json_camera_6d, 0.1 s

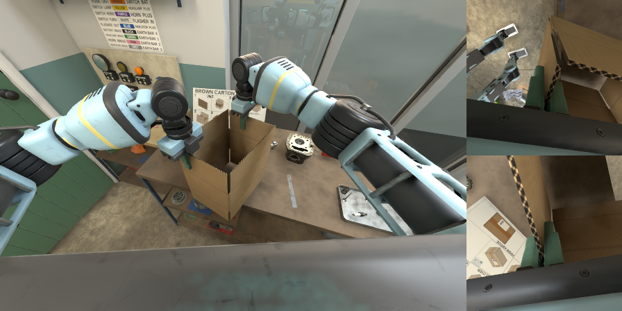R 42 -118 612, 0 66 75, -54 63 -56, 3. L -134 26 478, 0 70 72, 53 -61 59, 3. Base. Head -3 47. Camera 652, 0 -68 -74
{"right": {"position": [0.042, -0.118, 0.612], "rotation": [0.844, 0.403, -0.354, -0.536, 0.633, -0.559], "gripper": 0.003}, "left": {"position": [-0.134, 0.026, 0.478], "rotation": [-0.849, -0.381, 0.367, 0.529, -0.608, 0.592], "gripper": 0.003}, "base": [0.000, 0.000, 0.000], "head": [-0.046, 0.829]}

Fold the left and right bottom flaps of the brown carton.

{"right": {"position": [0.038, -0.116, 0.610], "rotation": [0.846, 0.404, -0.347, -0.532, 0.622, -0.574], "gripper": 0.004}, "left": {"position": [-0.133, 0.024, 0.479], "rotation": [-0.853, -0.369, 0.368, 0.521, -0.625, 0.581], "gripper": 0.003}, "base": [0.003, 0.004, -0.013], "head": [-0.046, 0.827]}
